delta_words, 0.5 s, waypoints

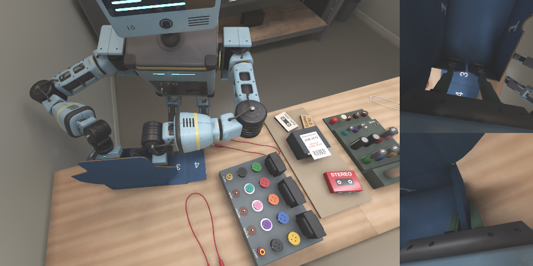R -393 769 262, 3 89 -46, -100 -1 -8, 16. L -162 709 285, 0 100 -1, -8 1 100, 56. Base. Camera 795, -3 86 50, 100 3 0

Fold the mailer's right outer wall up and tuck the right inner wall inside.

R left 9 down 20 near 2 tipnear 1 cw 4 tipleft 8 open 16 L down 8 away 1 tipaway 0 open 1 B500500500
